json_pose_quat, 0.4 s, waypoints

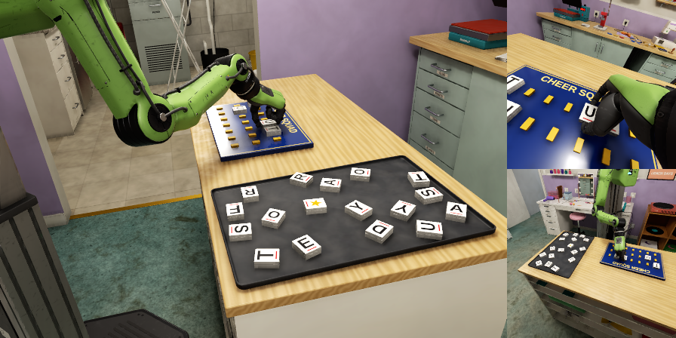R 530 -283 913, 24 24 -94, 70 -71 0, 25, tips 15 19 124, 15 74 125, 6 44 62, -10 43 56. Base. Camera -369 -844 1344, 72 50 -48, 54 -84 -7
{"arm": {"position": [0.530, -0.283, 0.913], "rotation": [0.066, -0.911, -0.374, -0.161], "gripper": 0.025, "thumb": [0.015, 0.019, 0.124], "index": [0.015, 0.074, 0.125], "middle": [0.006, 0.044, 0.062], "ring": [-0.010, 0.043, 0.056]}, "base": [0.000, 0.000, 0.000]}

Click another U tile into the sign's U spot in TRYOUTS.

{"arm": {"position": [0.528, -0.280, 0.927], "rotation": [0.068, -0.912, -0.372, -0.159], "gripper": 0.026, "thumb": [0.015, 0.018, 0.124], "index": [0.015, 0.075, 0.125], "middle": [0.006, 0.043, 0.070], "ring": [-0.010, 0.042, 0.061]}}
